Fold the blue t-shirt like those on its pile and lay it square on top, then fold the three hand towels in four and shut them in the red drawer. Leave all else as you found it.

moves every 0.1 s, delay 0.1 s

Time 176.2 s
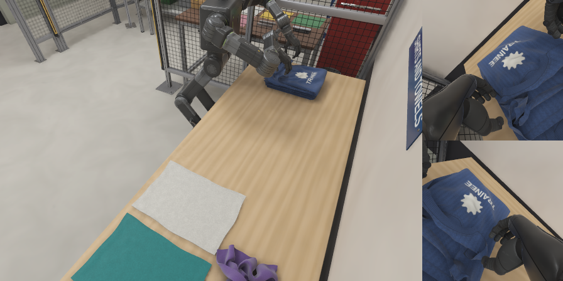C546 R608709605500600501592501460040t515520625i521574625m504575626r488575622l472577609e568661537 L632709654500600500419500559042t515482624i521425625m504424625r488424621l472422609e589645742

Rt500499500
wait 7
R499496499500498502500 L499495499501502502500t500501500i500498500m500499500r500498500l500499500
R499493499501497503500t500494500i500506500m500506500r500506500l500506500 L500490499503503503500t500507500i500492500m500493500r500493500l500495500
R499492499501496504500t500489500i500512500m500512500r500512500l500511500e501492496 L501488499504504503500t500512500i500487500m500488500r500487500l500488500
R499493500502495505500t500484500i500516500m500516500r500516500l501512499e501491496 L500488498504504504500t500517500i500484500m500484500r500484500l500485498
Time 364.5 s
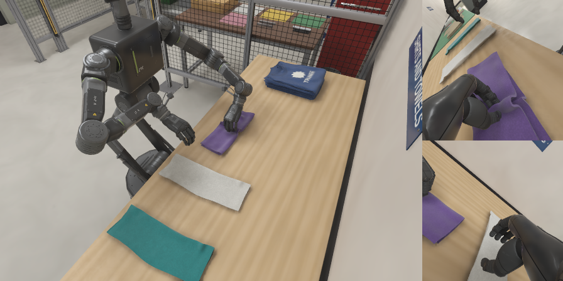C546 R470707454522597488585475454047t515516624i521578625m504578625r487578622l472580609e397654404 L522735502500600500554500584010t514470625i522445627m504443626r487449622l472448610e502679588

L499503503m500506500
Li500500499m500506499
L500504503t501495499i500501499
Lt502479494i499512496m500505497
Lt505463485i498520491m501509494
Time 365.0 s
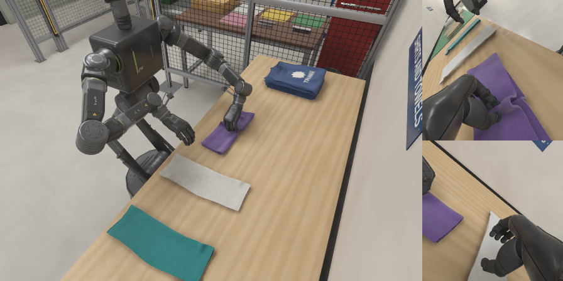C546 R470707454522597488585475454047t515516624i521578625m504578625r487578622l472580609e396654404 L522735502500600500554500584008t514472625i521449626m504448626r487453621l472451610e502680588

Lt507453475i497525486m501512492
Lt507455476
Lm500512494
hold
Li496525486
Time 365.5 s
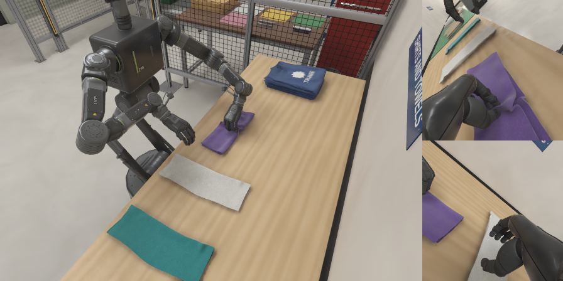C546 R470707454522597488585475454047t515516624i521578625m504578625r487578622l472580609e397654404 L522735502500600500554500584001t515466624i522451625m506449625r487453621l472451610e502679588

Lm498513493
Lt506457476
hold
Lm502513493
Lt507456476
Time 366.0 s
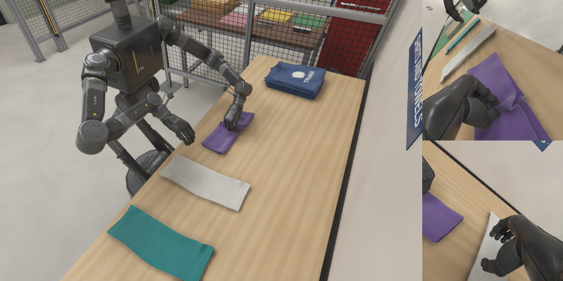C546 R470707454522597488585475454047t515516624i521578625m504578625r487578622l472580609e397654404 L522735502500600500554500584000t514466624i522451625m503450625r487453621l472451610e502679588

hold
hold
Lm503513493
hold
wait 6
L499492501
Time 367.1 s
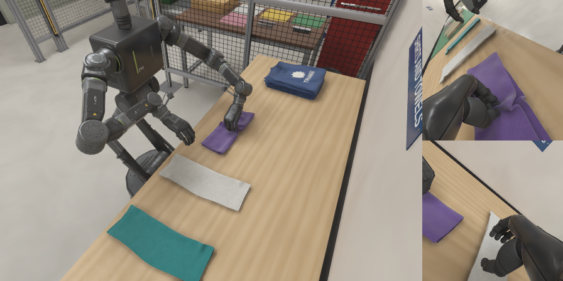C546 R470707454522597488585475454047t515516624i521578625m504578625r487578622l472580609e397654404 L522735502501600500554500584000t514465624i522451625m504450625r487453621l472451610e502679588

L499483501
L499477501
L499473501
L498469501
L499468501
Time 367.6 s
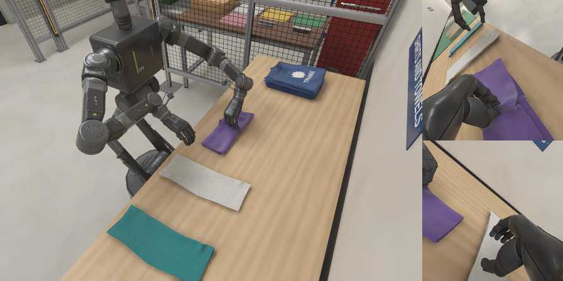C546 R470707454522597488585475454047t515516624i521578625m504578625r487578622l472580609e397654404 L522725503500600500554500584000t514465624i522451625m504450626r487453621l472451610e503677590

L499467501
L499467501
L498466501500499501500
L498466502500498501500
L498465503500498500500
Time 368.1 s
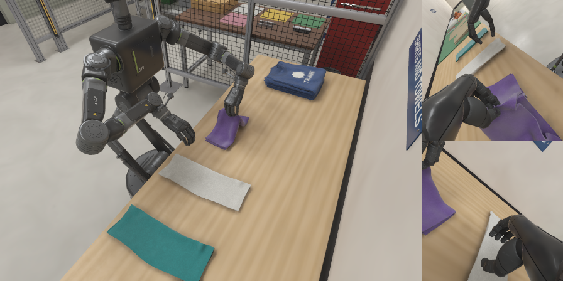C546 R470707454522597488585475454047t515516624i521578625m504578625r487578622l472580609e397654404 L522708503500600500553500585000t514465624i522451625m504450626r487453621l472451610e506671591

L499466503500498500500e507484503
L498468502500498500500
L498469502
L498469503500498500500
L498471503
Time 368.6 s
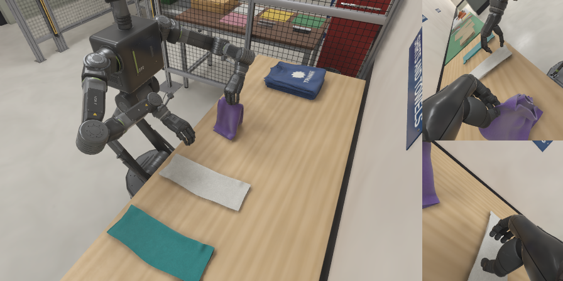C546 R470707454522597488585475454047t515516624i521578625m504578625r487578622l472580609e397654404 L521690504500600500550500587000t514465624i522451625m504450626r487453621l472451610e510664592

L498473503500499500500
L498477503501499500500
L498486502
hold
hold
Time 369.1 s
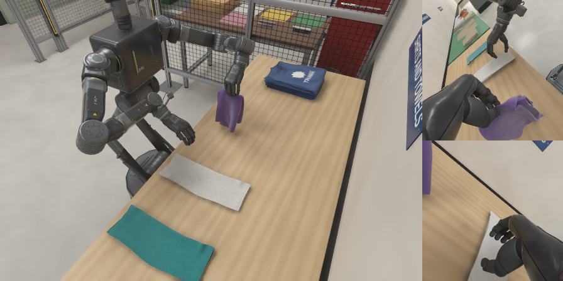C546 R470707454522597488585475454047t515516624i521578625m504578625r487578622l472580609e397654404 L520680505500600501548499588000t514465624i522451625m504450626r487453621l472451610e512659592

hold
hold
hold
hold
hold
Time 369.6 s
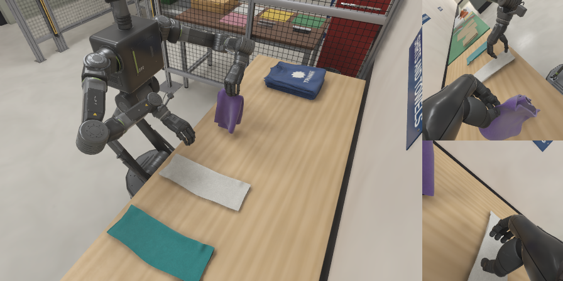C546 R470707454522597488585475454047t515516624i521578625m504578625r487578622l472580609e397654404 L520680505500600501548499588000t514465624i522451625m504450626r487453621l472451610e512659592

hold
hold
hold
hold
L499498501
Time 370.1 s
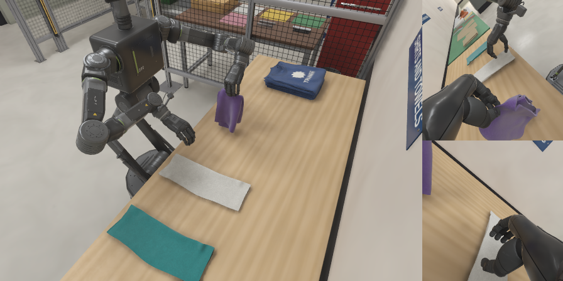C546 R470707454522597488585475454047t515516624i521578625m504578625r487578622l472580609e397654404 L520680505500600501548499588000t514465624i522451625m504450626r487453621l472451610e512659592

hold
hold
hold
hold
hold
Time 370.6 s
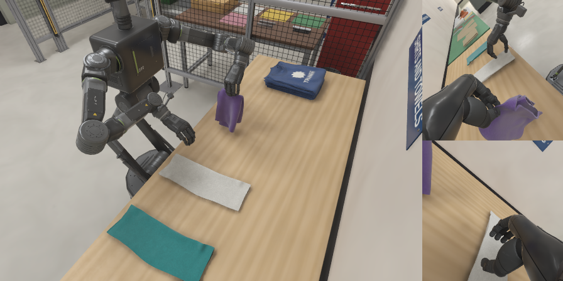C546 R470707454522597488585475454047t515516624i521578625m504578625r487578622l472580609e397654404 L520680505500600501548499588000t514465624i522451625m504450626r487453621l472451610e512659592

hold
hold
hold
hold
hold
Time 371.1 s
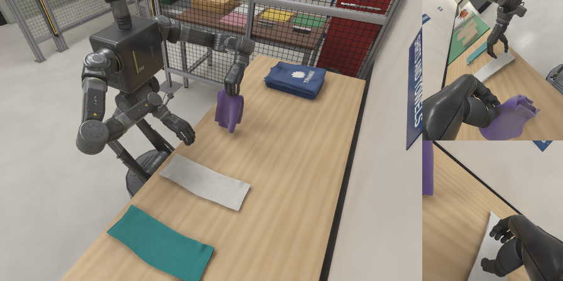C546 R470707454522597488585475454047t515516624i521578625m504578625r487578622l472580609e397654404 L520680505500600501548499588000t514465624i522451625m504450626r487453621l472451610e512659592

hold
hold
hold
hold
hold
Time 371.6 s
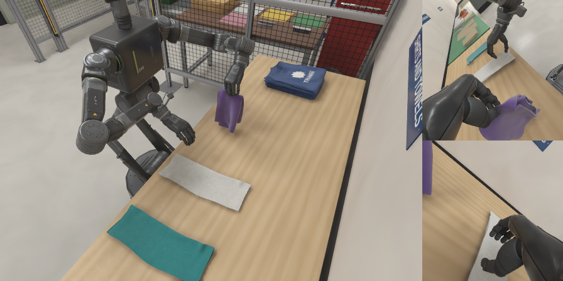C546 R470707454522597488585475454047t515516624i521578625m504578625r487578622l472580609e397654404 L520680505500600501548499588000t514465624i522451625m504450626r487453621l472451610e512659592

hold
hold
hold
hold
hold
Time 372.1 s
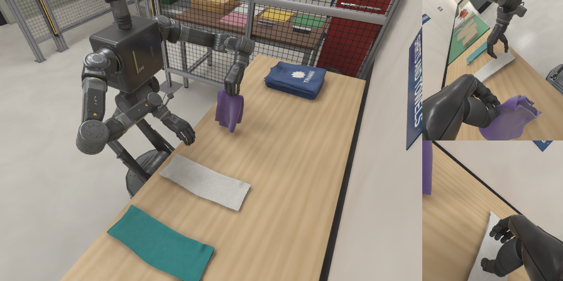C546 R470707454522597488585475454047t515516624i521578625m504578625r487578622l472580609e397654404 L520680505500600501548499588000t514465624i522451625m504450626r487453621l472451610e512659592

hold
hold
hold
hold
hold
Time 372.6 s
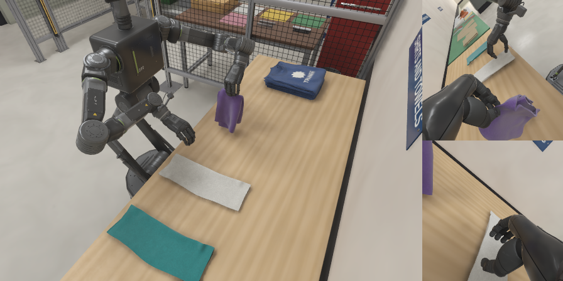C546 R470707454522597488585475454047t515516624i521578625m504578625r487578622l472580609e397654404 L520680505500600501548499588000t514465624i522451625m504450626r487453621l472451610e512659592

hold
hold
hold
hold
hold
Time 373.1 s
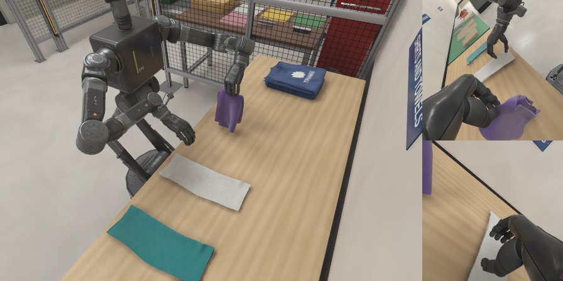C546 R470707454522597488585475454047t515516624i521578625m504578625r487578622l472580609e397654404 L520680505500600501548499588000t514465624i522451625m504450626r487453621l472451610e512659592

hold
hold
hold
hold
hold
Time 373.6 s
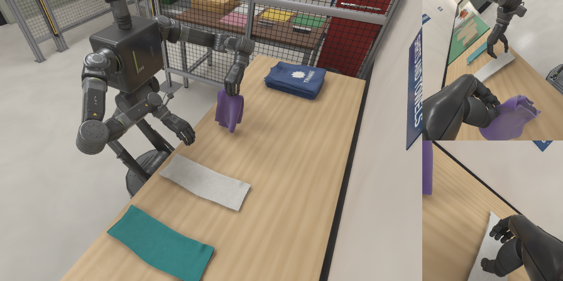C546 R470707454522597488585475454047t515516624i521578625m504578625r487578622l472580609e397654404 L520680505500600501548499588000t514465624i522451625m504450626r487453621l472451610e512659592

hold
hold
hold
hold
L499498503499495500500
L499498505499491500500
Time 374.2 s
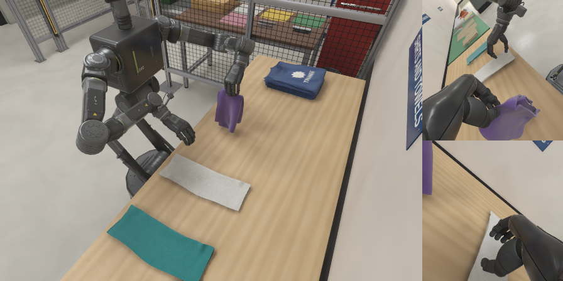C546 R470707454522597488585475454047t515516624i521578625m504578625r487578622l472580609e397654404 L520680505500600501548499588000t514465624i522451625m504450626r487453621l472451610e512659592

L499498507500488500500
L500497507500487500500
L500497507500487500500
L500497508500487500500
L499497508500486500500
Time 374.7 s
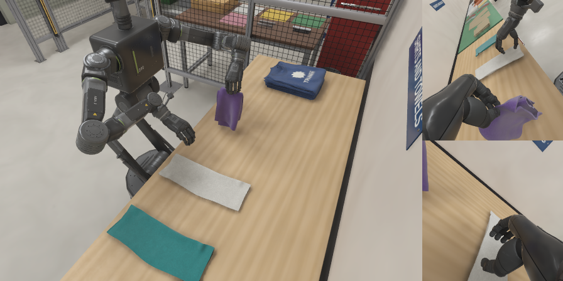C546 R470707454522597488585475454047t515516624i521578625m504578625r487578622l472580609e396654404 L521679508499600500529500596000t514465624i522451625m504450626r487453621l472451610e510659598

L499497508500485500500
L499497508500485499500
L499497508500485499500
L499497508500485500500
L499497508500484500500
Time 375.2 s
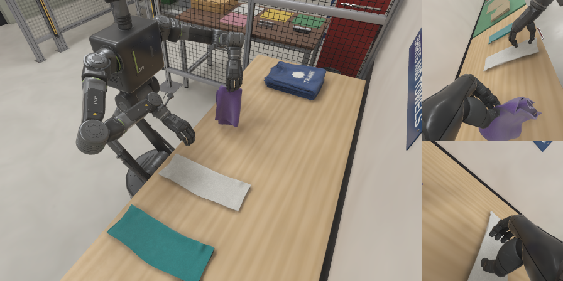C546 R470707454522597488585475454047t515516624i521578625m504578625r487578622l472580609e396654404 L521678512500600500503500600000t514465624i522451625m504450626r487453621l472451610e508658606

L500497509500484500500
L500497509500484500500
L500497509500483500500
L499496508500483500500e498494509
L499496508500484500500
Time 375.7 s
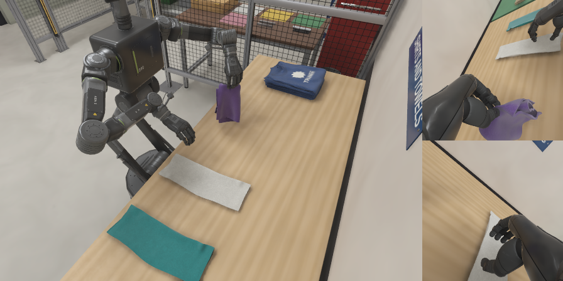C546 R470707454522597488585475454047t515516624i521578625m504578625r487578622l472580609e396654404 L521677516500600500473500596000t513465624i522451625m504450626r487453621l472451610e507658611

L499497508500484500500
L499498509500484500500
L500497509501484500500
L500497508501485500500
L499497507500484500500
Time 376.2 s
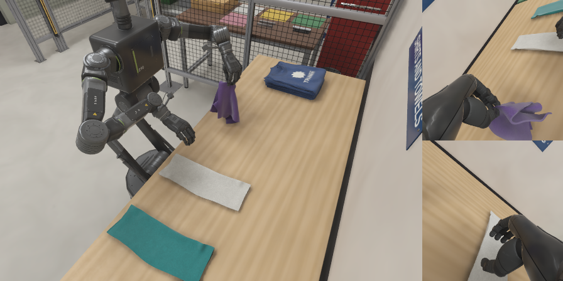C546 R470707454522597488585475454047t515516624i521578625m504578625r487578622l472580609e396654404 L521676521500600499445500584000t512465624i522451625m504450626r487453621l472451610e506656615

L499497508500485500500
L499497508500486500500
L499497507500486499500
L499497507501486499500
L500497507501487500500
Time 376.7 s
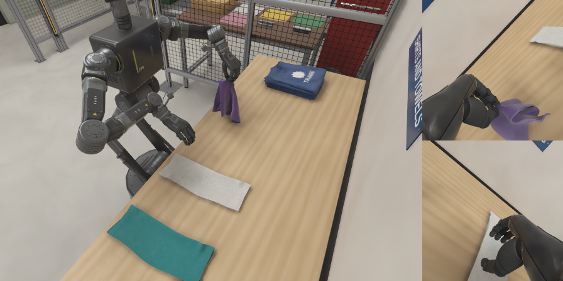C546 R470707454522597488585475454047t515516624i521578625m504578625r487578622l472580609e397654404 L521675524500600499425501566000t512464624i522451625m504449626r487453621l472451610e506655615

L500498506500488500500
L499498506500488500500
L499498506500489500500
L499498503500494500500
L499499501501498500500
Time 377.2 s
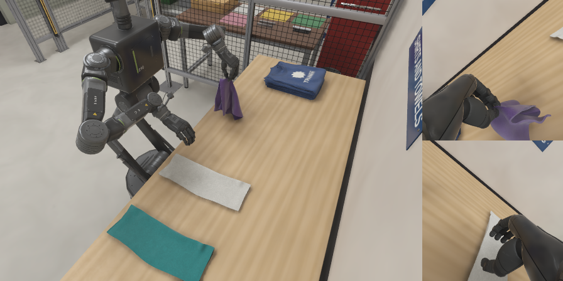C546 R470707454522597488585475454047t515516624i521578625m504578625r487578622l472580609e397654404 L521674528500600499412501547000t512464624i522451625m504449626r487453621l472451610e507655613

hold
hold
hold
hold
hold
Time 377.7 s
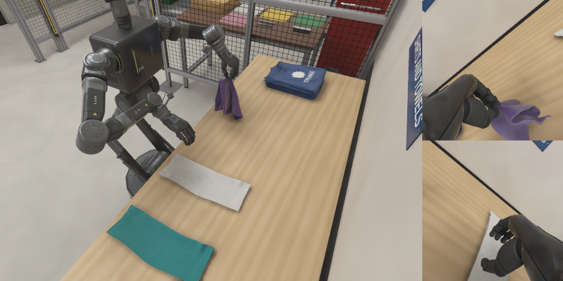C546 R470707454522597488585475454047t515516624i521578625m504578625r487578622l472580609e397654404 L521674528500600500411500545000t512464624i522451625m504449626r487453621l472451610e507655612

hold
hold
B499498500
B496493500
B492484499
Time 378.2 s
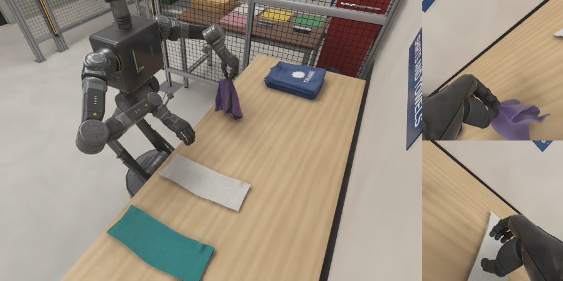C546 R470707454522597488585475454047t515516624i521578625m504578625r487578622l472580609e396654404 L521674528500600500411500545000t512464624i522451625m504449626r487453621l472451610e507655612

B487475499
B482467498
B478459498
B475453498
B471447498
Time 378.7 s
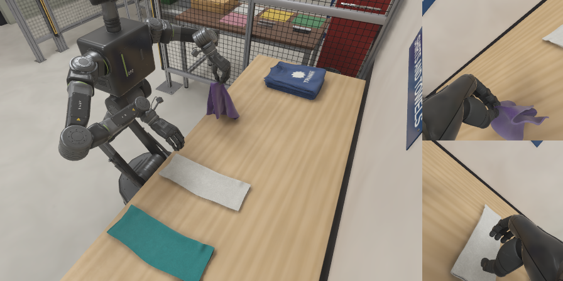C546 R456707445522597488585475454047t515516624i521578625m504578625r487578622l472580609e382653395 L507674518500600500411500546000t512464624i522451625m504449626r487453621l472451610e494655602

B469444498
B468441497
B468440497
B467439497
B468440498
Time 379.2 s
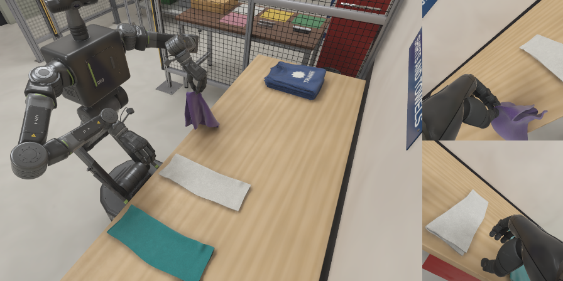C546 R426707425522597488585475453047t515516624i521578625m504578625r487578622l472580609e353654376 L479674498500600500412500547000t512464624i522451625m504449626r487453621l472451610e466655583

B469442498
B471447498
B474452497
B477458498
B481465498
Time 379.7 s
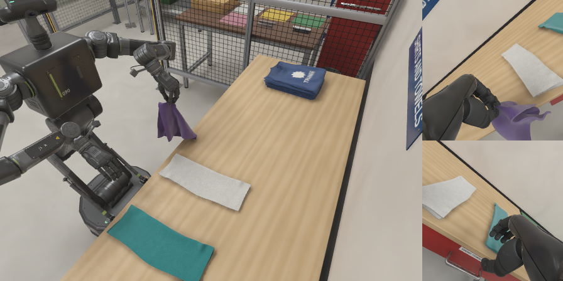C546 R397707405522597488584475452047t515516624i521578625m504578625r487578622l472580609e323654357 L450674478500600500412500547000t512464624i522451625m504449626r487453621l472451610e438655563

B486473499
B490481499
B495491500
hold
L503500502
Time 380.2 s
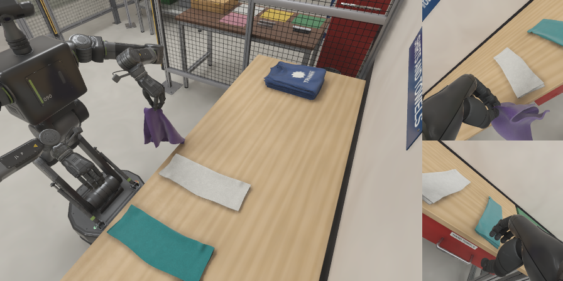C546 R384707397522597488584475452047t515516624i521578625m504578625r487578622l472580609e311654350 L437674469501600500412501548000t512464624i522451625m504449626r487453621l472451610e426655555

hold
hold
hold
hold
hold
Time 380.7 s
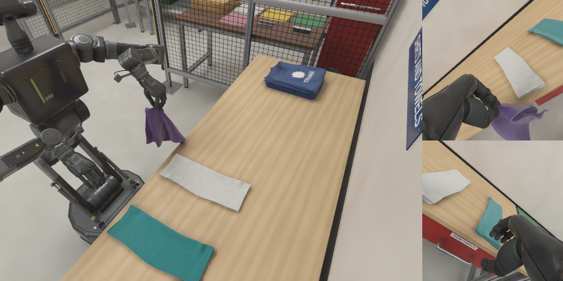C546 R385707398522597488584475452047t515516624i521578625m504578625r487578622l472580609e311654350 L438674470500600500412500548000t512464624i522451625m504449626r487453621l472451610e427655555

hold
hold
hold
hold
hold
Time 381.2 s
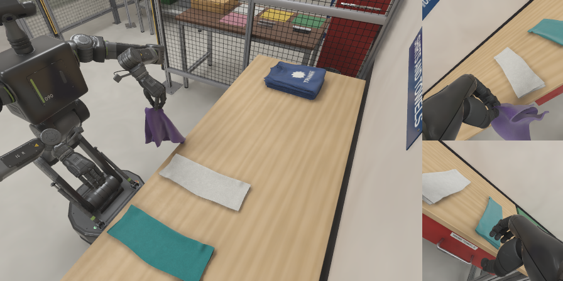C546 R385707397522597488584475452047t515516624i521578625m504578625r487578622l472580609e311654350 L438674470500600500412500548000t512464624i522451625m504449626r487453621l472451610e427655555

hold
hold
hold
hold
hold
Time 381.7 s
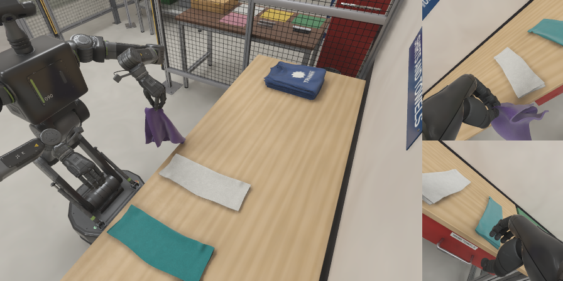C546 R385707397522597488584475452047t515516624i521578625m504578625r487578622l472580609e311654350 L438674470500600500412500548000t512464624i522451625m504449626r487453621l472451610e427655555

hold
hold
hold
hold
hold
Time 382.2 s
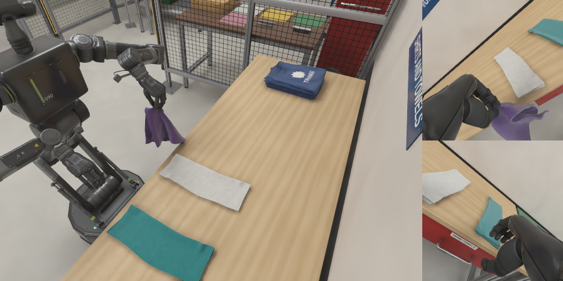C546 R385707397522597488584475452047t515516624i521578625m504578625r487578622l472580609e311654350 L438674470500600500412500548000t512464624i522451625m504449626r487453621l472451610e427655555

hold
hold
hold
hold
hold
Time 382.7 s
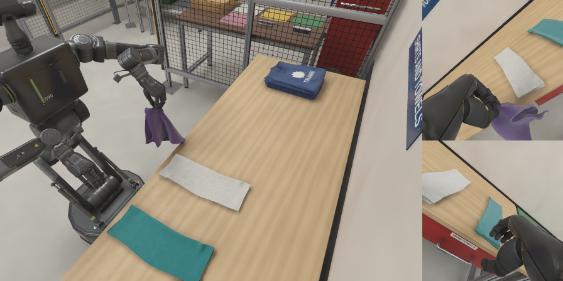C546 R385707397522597488584475452047t515516624i521578625m504578625r487578622l472580609e311654350 L438674470500600500412500548000t512464624i522451625m504449626r487453621l472451610e427655555

hold
hold
hold
hold
hold
hold
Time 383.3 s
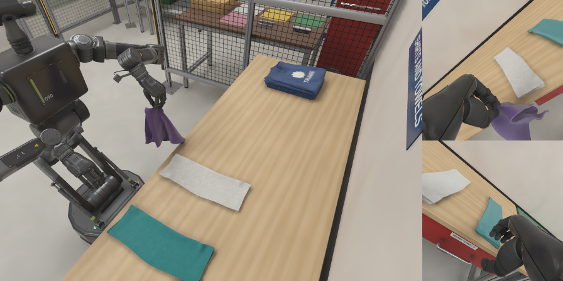C546 R385707397522597488584475452047t515516624i521578625m504578625r487578622l472580609e311654350 L438674470500600500412500548000t512464624i522451625m504449626r487453621l472451610e427655555

hold
R499495495501496502500t500503500i500498500m500497500r500497500l500497500 L499490500
R499492489501491504500t500508500i500492500m500492500r500491500l500492500 L500481500
R498489484501488504500t500501500i500498500m500498500r500495500l500495500 L500476500
R498489482502488504500t501512498i500494499m500498499r500496500l500496500 L500476499
R500489480502487505500t500501500i500498500m500498500r500498500l500498500 L501477499e506483495
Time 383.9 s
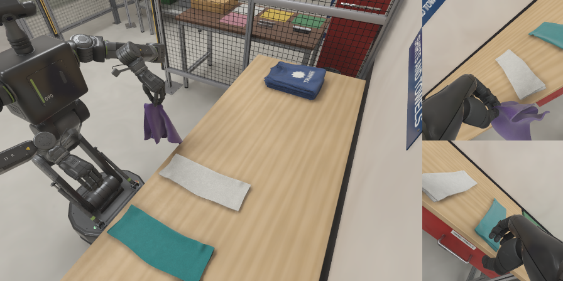C546 R385704393518598492591480463038t515520624i521573625m504574625r487572622l472574609e303648348 L438667470500600500412500548000t512464624i522451625m504449626r487453621l472451610e428653553

R501489479502486505500t500503500i500496500m500495500r500496500l500496500 L502480498500501500500e505480499
R501489478502485505500t499501501i500497501r500496500 L503483496500506500500e503485500
R502490475501485504500i500496500m500496500 L502484492500512500500
R504490473500485504500t501514497i500493499m500497499 L501485485500515500500
R505491472500484504500t500501500i500498500m500499500 L501486478500516500500
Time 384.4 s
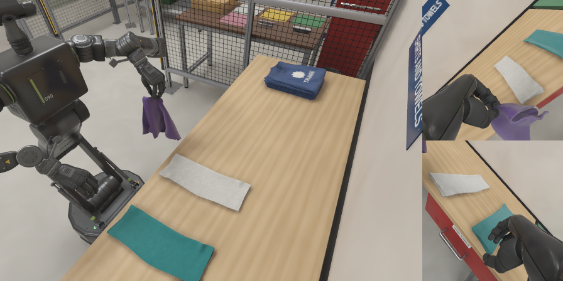C546 R385699381510599498599490488027t515526624i520568625m504568625r487567622l472570609e289638347 L440657467500600500418500558000t512464624i522451625m504449626r487453621l472451610e430645551

R506492471500484504500t501510497i500495499m500497499 L500489472500516500500
R506493469500485504500t500494502i501502501m500500501 L499490467500515500500
R507493471500486504500t500495501 L498492465500514500500
R507493472499487504500 L498493464499514500500
R507494474499488503500i500501500 L498495465499513500500
